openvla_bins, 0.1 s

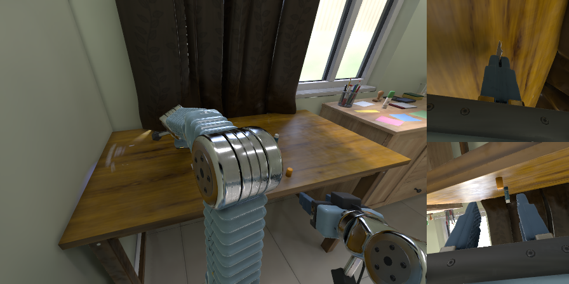R 247 141 407, 9 -2 100, -99 -6 9, 50. L -113 5 717, -1 31 95, -1 -95 31, 2. Camera 1167, 0 -86 -52

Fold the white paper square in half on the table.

128 128 128 128 128 128 136 128 128 128 128 128 128 86
